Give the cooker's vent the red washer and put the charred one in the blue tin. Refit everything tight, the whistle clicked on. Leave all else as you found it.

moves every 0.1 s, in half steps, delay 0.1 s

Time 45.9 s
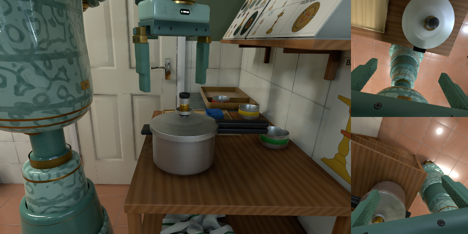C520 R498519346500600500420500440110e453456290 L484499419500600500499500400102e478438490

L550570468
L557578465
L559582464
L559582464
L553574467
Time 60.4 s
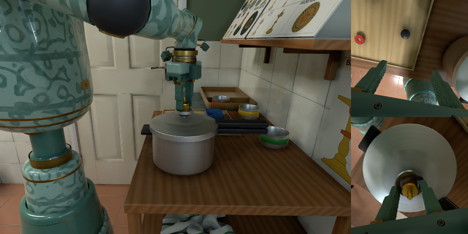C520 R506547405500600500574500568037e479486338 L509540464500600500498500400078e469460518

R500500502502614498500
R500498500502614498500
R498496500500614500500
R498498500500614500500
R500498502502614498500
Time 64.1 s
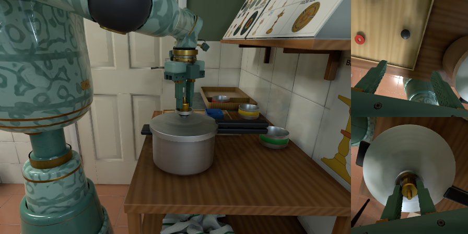C520 R506546405500600501574500568026e478486338 L509540464500600500499500400078e469460518

R500500500498386502500
R500500500498384502500
R500500500498384502500
R500500500498386502500
R500500500498386500500
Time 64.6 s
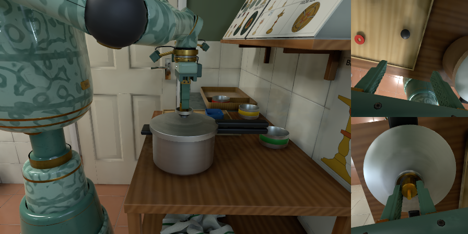C520 R506546405500600501479499598026e477491339 L509540464500600500498500400078e469460518

R500500500498386500500
R500500502500384500500
R500500502500394500500
R500500502500430500500
hold
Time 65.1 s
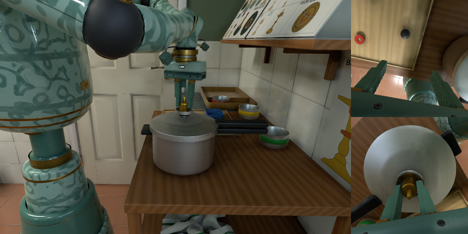C520 R506546405500600500405500533026e475495340 L509540464500600500498500400078e469460518

hold
R500500502500500500500
hold
R500500502500500500511
hold
R500500502500502500500
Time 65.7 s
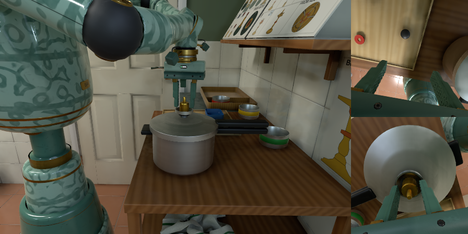C520 R506546405500600500402500520037e475495340 L509540464500600500499500400078e469460518

hold
R498498500500508500500
R498498498500546500500e500500498
R498500498500590500500
R498500500500612498500
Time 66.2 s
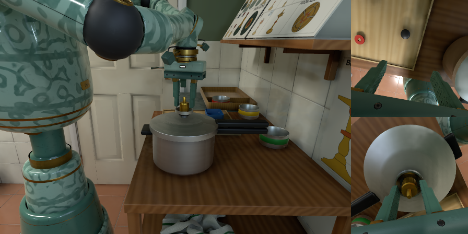C520 R506546405500600500409500542037e475495340 L509540464500600500499500400078e469460518

R500498500500614498500
R500498500500614498500
R500500498500614498500
R500500498500616498500
R498500500502614500500
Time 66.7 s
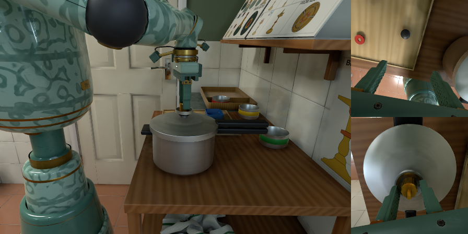C520 R506546405500600500502500600037e477490339 L509540464500600500499500400078e469460518

R498498500502614500500
R498498500500614498500
R500498500500614498500
R500500500500616500500
R498500500502614500500e502488498
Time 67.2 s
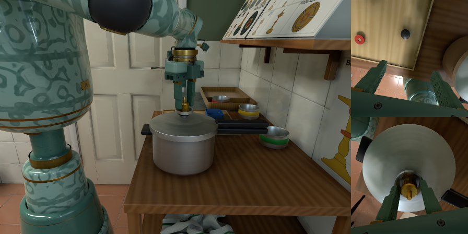C520 R506546405500600500581500558037e479485338 L509540464500600500499500400078e469460518

R498500500502614498500
R498498500500614498500
R500498498500614500500
R500498500502616500500
R500500500502616498500
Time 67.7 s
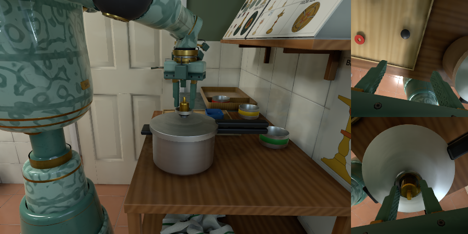C520 R506546405500600500591500459037e480481338 L509540464500600500498500400078e469460518

R498500500500616498500
R498498500500614500500
R498498500502614500500
R498500500502614498500
R500498498502614498500
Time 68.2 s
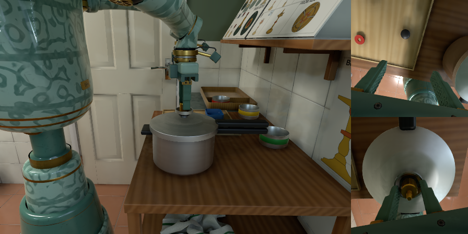C520 R506547405500600500509500400037e481475339 L509540464500600500498500400078e469460518

R500498500502606500500
R500498500500568500500
R498500500500526500500
hold
R498500500500500500464
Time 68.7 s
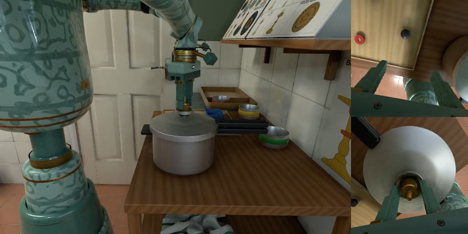C520 R506547405500600500450500413037e482471340 L509540464500600500498500400078e469460518

hold
R500498500
hold
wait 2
R498498500500454500500
R498498500500408500500
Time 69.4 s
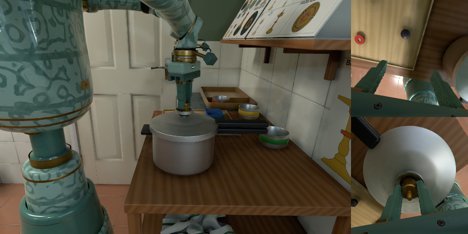C520 R506547405500600500450500413026e482471340 L509540464500600500499500400078e469460518

R498498500500388502500
R498498500498384502500
R498498498498386502500
R498498498498386502500
R498498498498386500500
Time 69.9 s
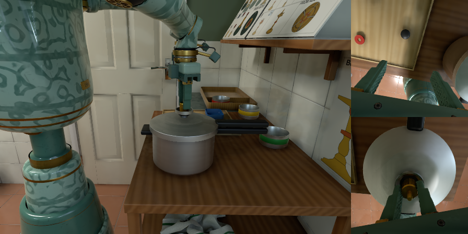C520 R506547405500600501542501409026e481477338 L509540464500600500499500400078e469460518

R498498498498386500500
R498498498498386500500
R498498498498384500500
R499498496496384499500e494524501
R499498496496386499500
